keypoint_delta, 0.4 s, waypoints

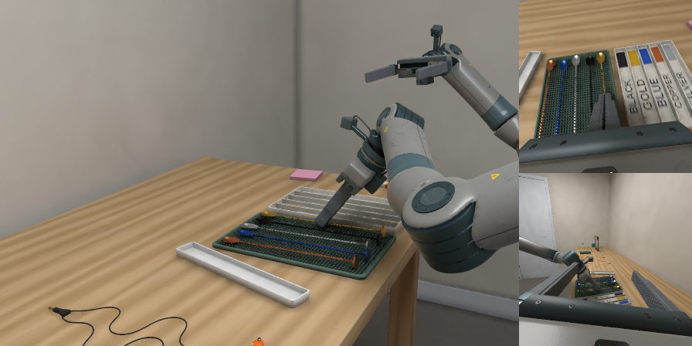R 318 149 1309, -71 7 -70, -69 11 71, 128. L 124 416 1067, -51 81 29, 49 0 87, 2. Camera 445, -1 28 96, 100 3 0

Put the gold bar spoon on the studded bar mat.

R500500500500500500500500500 L500503501512501520489501478
